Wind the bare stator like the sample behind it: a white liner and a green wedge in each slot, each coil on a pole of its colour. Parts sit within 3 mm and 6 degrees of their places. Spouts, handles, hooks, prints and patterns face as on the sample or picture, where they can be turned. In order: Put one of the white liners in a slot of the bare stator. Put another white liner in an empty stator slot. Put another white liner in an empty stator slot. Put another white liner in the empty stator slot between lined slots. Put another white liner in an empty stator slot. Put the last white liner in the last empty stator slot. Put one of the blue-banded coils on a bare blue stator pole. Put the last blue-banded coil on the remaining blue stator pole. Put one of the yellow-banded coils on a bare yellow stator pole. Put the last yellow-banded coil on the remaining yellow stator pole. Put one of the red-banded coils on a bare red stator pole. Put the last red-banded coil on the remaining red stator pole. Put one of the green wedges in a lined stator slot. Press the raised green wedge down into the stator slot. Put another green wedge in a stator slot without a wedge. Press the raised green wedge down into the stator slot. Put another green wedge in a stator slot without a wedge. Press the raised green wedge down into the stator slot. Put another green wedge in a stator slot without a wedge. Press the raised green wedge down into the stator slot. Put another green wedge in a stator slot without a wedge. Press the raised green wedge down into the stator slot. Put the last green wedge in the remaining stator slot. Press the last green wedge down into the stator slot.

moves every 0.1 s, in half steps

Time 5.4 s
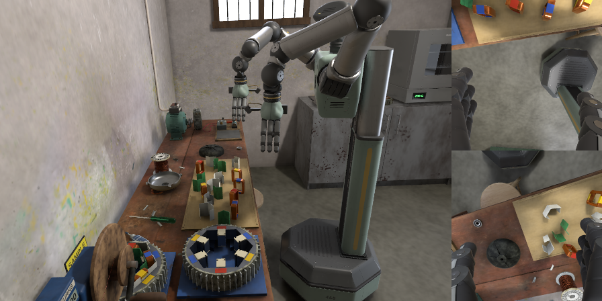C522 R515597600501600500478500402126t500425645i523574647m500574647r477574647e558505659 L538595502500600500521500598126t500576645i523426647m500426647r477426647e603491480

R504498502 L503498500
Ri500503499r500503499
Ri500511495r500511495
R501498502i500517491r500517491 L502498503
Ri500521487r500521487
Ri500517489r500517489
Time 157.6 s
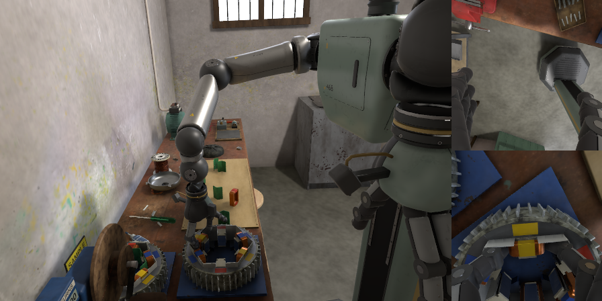C522 R477644430502600502550497587039t500470645i523603629m500528646r477600632e491533490 L547562316500600500483500599126t500576645i523426647m500426647r477426647e616459320

Rt500508498i500501499m500487497r500502499
Rt500499500i500501500m500499500r500501500
Ri500499500m500501500
Ri500499500
Rt500500499i500500501m500501500r500499501
R502496503t500499500i500501500m500502500
R502486503t500495500m500506500
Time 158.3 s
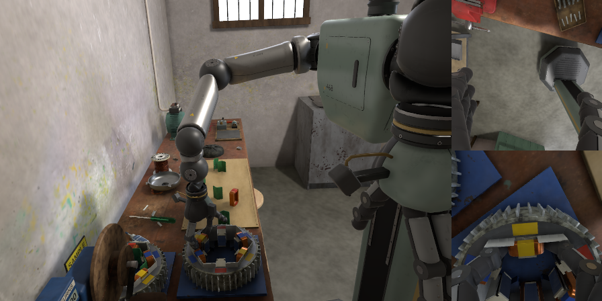C522 R477644430502600502550497587044t500467644i523603629m500529646r477599632e491533490 L547562316500600500483500599126t500576645i523426647m500426647r477426647e616459320

R502472503t500494500m500508500r500502498
R501454509m500508500r500502498
R500438517500500500500t500498500m500503500r500503498
R498440548r500504496
R494448578m500499500r500503497
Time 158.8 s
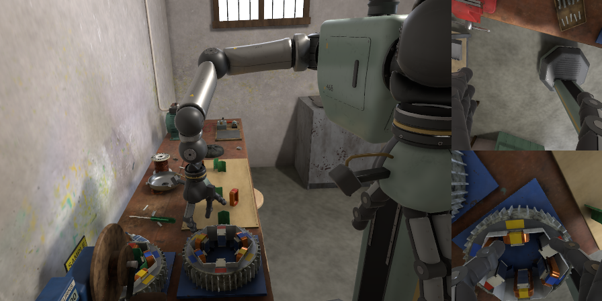C522 R476631437502600503550497587055t500463644i523603629m500536646r477601630e490525497 L547562316500600500483500599126t500576645i523426647m500426647r477426647e617459320

R492466599500502500500
R492484609e511480591
R491496612e516480587
R491498612e521486588
R491498612
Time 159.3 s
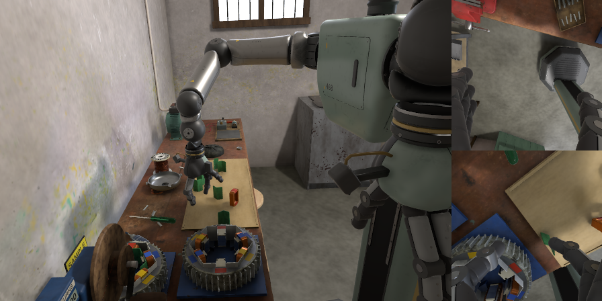C522 R473627463501600502550497586055t500463644i523603629m500536646r477602629e494519523 L547562316500600500483500599126t500576645i523426647m500426647r477426647e616459320

R493500611500502500500
R492500609
R491500612
R491498612
R493498611502502499500
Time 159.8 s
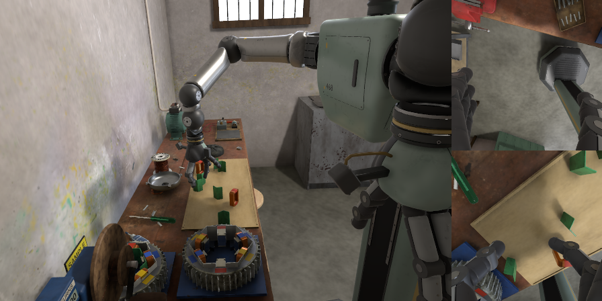C522 R470628496502600502551497586055t500463644i523603629m500536646r477602629e505518545 L547562316500600500483500599126t500576645i523426647m500426647r477426647e616459320

R491500612e541490554
R490500610
R492498609500502500500
R493498608
R493498611
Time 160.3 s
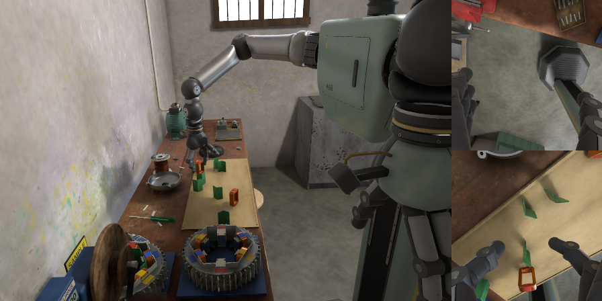C522 R467628526502600502552497585055t500463644i523603629m500536646r477602629e517517559 L547562316500600500483500599126t500576645i523426647m500426647r477426647e616459320

R492498609
R493498608
R493500608501502502500
R492502606
R493506603
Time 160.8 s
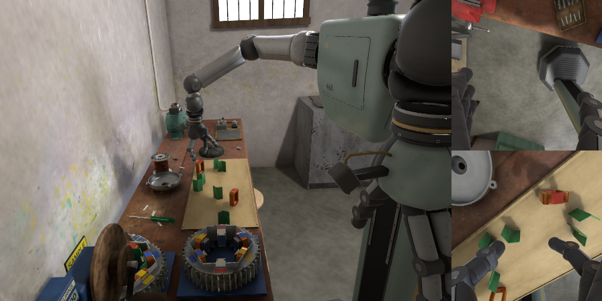C522 R465628556501600502553497585055t500463644i523603629m500536646r477602629e526518567 L547562316500600500483500599126t500576645i523426647m500426647r477426647e616459320

R493514591502502499500
R493524573
R496532550
R500538527501500502500
R501532512e494526495
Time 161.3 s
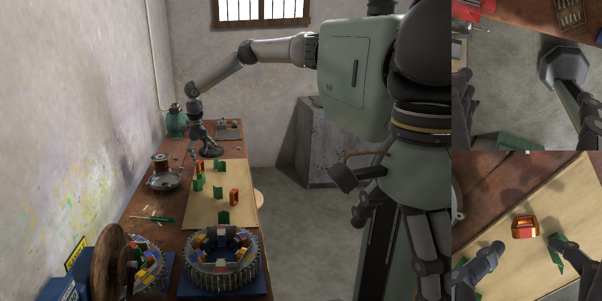C522 R463637571502600503554497584055t500463644i523603629m500536646r477602629e524522565 L547562316500600500483500599126t500576645i523426647m500426647r477426647e616459320

R502520503e498520497
R504508499e499510498
hold
R502498499
hold
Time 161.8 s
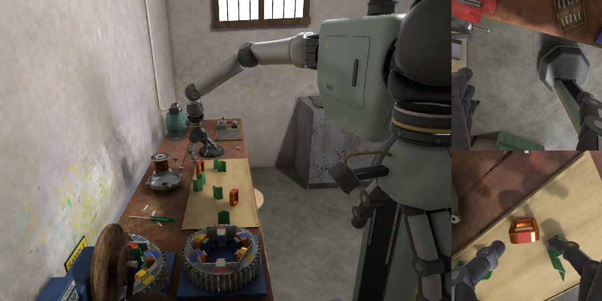C522 R463639572502600503554497584055t500463644i523603629m500536646r477602629e524525565 L547562316500600500483500599126t500576645i523426647m500426647r477426647e616459320

R500500497
R499512498500498500500
R499526498500496500500
R500526500
R502520499
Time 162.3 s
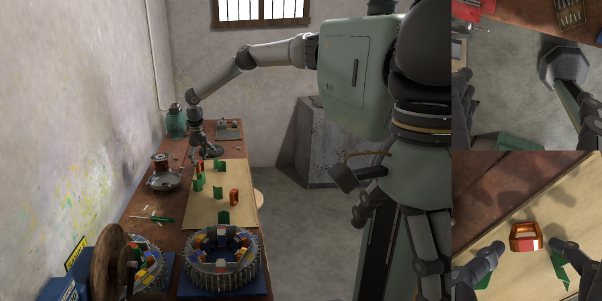C522 R463644571502600503552497585055t500463644i523603629m500536646r477602629e522527563 L547562316500600500483500599126t500576645i523426647m500426647r477426647e616459320

R503510500
hold
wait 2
R502498499
hold
R500498497
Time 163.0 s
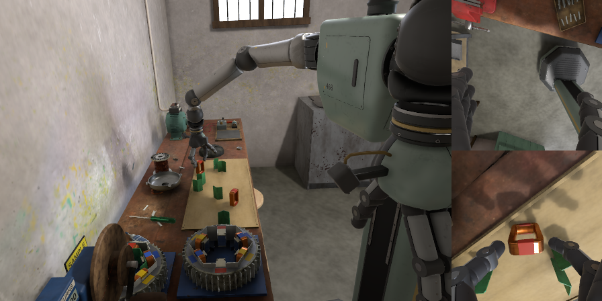C522 R463645571502600503552497585055t500463644i523603629m500536646r477602629e522528563 L547562316500600500483500599126t500576645i523426647m500426647r477426647e616459320

R502498496
hold
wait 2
R502500499t500503500m500497500
Rt500505500m500495500
R502500499
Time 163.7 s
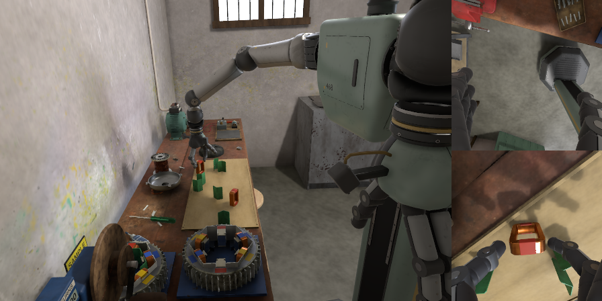C522 R463645571502600503552497585053t500464645i523603629m500534646r477602629e522528563 L547562316500600500483500599126t500576645i523426647m500426647r477426647e616459320

Rt500505500m500495500
Rt500504500m500495500
Rt500504500m500495500
Rt500501500m500500501
R503500500t500505499i500499501m500491498r500499501
Rt500511498i500496504m500482495r500494505
Rt500516496i500493506m500475491
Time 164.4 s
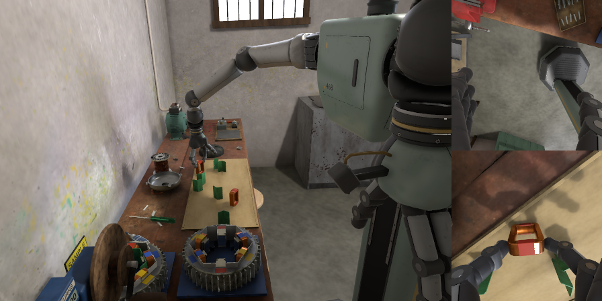C522 R463646571502600503552497585041t500469645i523602630m500528647r477601630e522529563 L547562316500600500483500599126t500576645i523426647m500426647r477426647e616459320

R502498499i500492506r500494505
Rt500517496i500493505m500475492r500494505
Rt500517495i500504497m500476492r500507494
Ri500507494r500506495
Rr500505496
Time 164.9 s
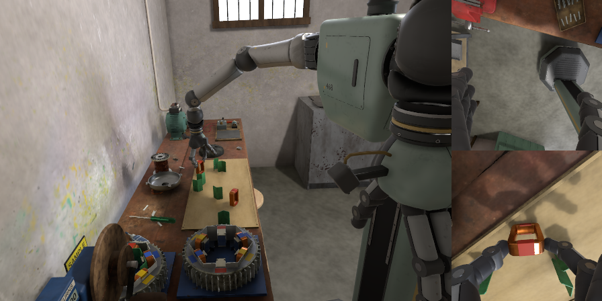C522 R463646571502600503552497585039t500470645i523599632m500527646r477600632e522529563 L547562316500600500483500599126t500576645i523426647m500426647r477426647e616459320

Ri500503497r500504496
Ri500503497
Ri500503497r500503497
Ri500503497r500503497
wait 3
R502490499
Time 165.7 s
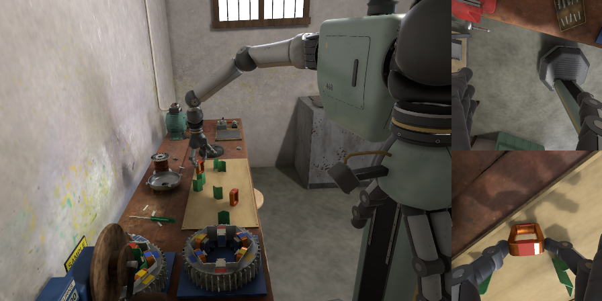C522 R463646571502600503552497585039t500470645i523597634m500527646r477601630e522529563 L547562316500600500483500599126t500576645i523426647m500426647r477426647e616459320

R502478499
R503462500
R502450499
R502434496
R504422492499502498500
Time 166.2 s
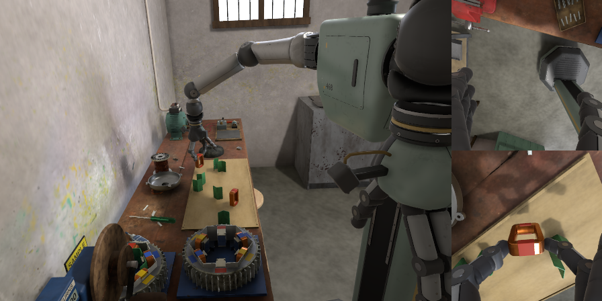C522 R463635571501600503552497585039t500470645i523597634m500527646r477601630e525524566 L547562317500600500483500599126t500576645i523426647m500426647r477426647e616459320

R510422469499510498500
R513428439499516498500
R519450413499520498500
R521472399498522497500
R522488393498524497500
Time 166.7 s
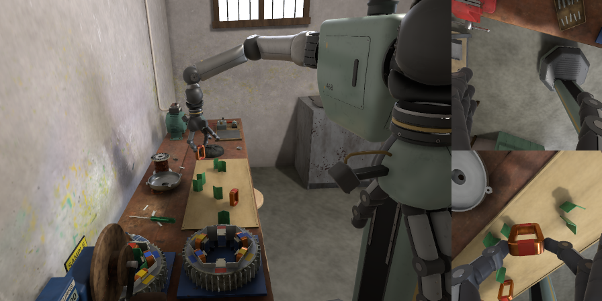C522 R466620553503600501564497576039t500470645i523597634m500527646r477601630e529519569 L547562316500600500483500599126t500576645i523426647m500426647r477426647e616459320

R523496390498524497500e480494485
R524500392496522498500
R524498392496522498500
R524498392496522498500
R523498390497522500500
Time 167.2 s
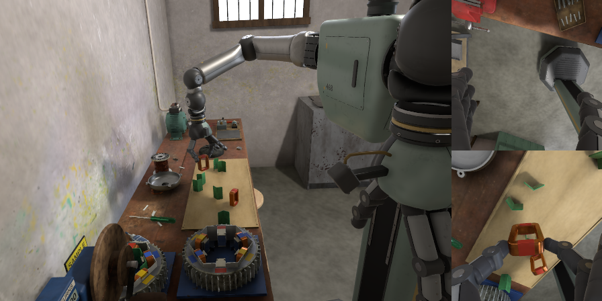C522 R472619523505600498579497561039t500470645i523597634m500527646r477601630e523519565 L547562316500600500483500599126t500576645i523426647m500426647r477426647e616459320

R524498392497524500500
R524498392496524498500e457500464
R522498393496522498500e457502457
R523498390496522498500e454506452
R524498392497524500500e457508450
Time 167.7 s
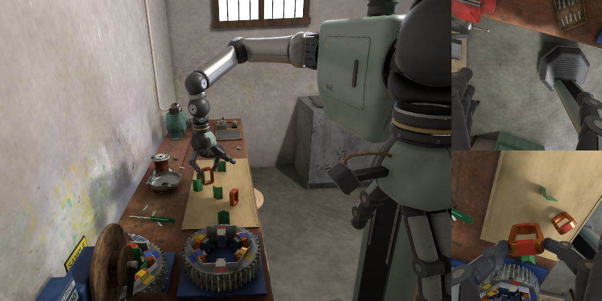C522 R478620494506600494590497543039t500470645i523597634m500527646r477601630e512520554 L547562316500600500483500599126t500576645i523426647m500426647r477426647e616459320

R523498395496524501500e454508447
R523498395496522501500e455510441
R522496393496522498500e454512432
R524498392496522498500e459514429
R525498394496522501500e461514425 Le496498498
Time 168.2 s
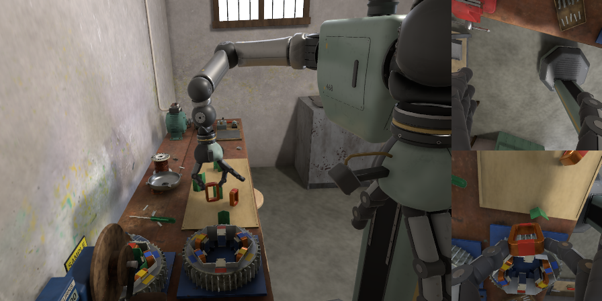C522 R484619464505599491597497522039t500470645i523597634m500527646r477601630e500523537 L547562316500600500483500599126t500576645i523426647m500426647r477426647e616458320

R523500395496524501500e464514422
R522502400497522500500e469516422
R519500406496520501500
R519508420496518501500
R515516442498512501500
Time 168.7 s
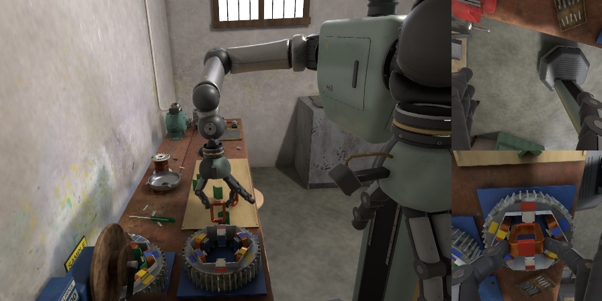C522 R490621437503599487600497503039t500470645i523597634m500527646r477601630e492527517 L547562316500600500483500599126t500576645i523426647m500426647r477426647e617459320

R510522459498506501500
R508524480
R502518496
R501510504
R502502503500502500500
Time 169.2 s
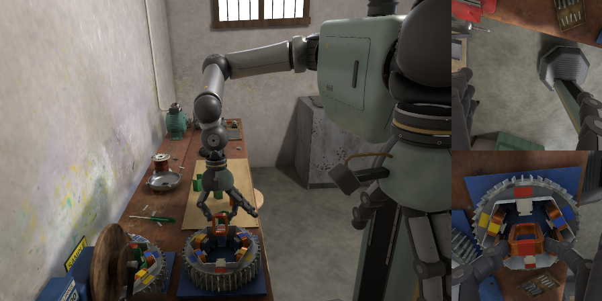C522 R491626431502599487600498500039t500470645i523597634m500527646r477601630e491531511 L547562316500600500483500599126t500576645i523426647m500426647r477426647e617459320

hold
hold
hold
hold
R502498506
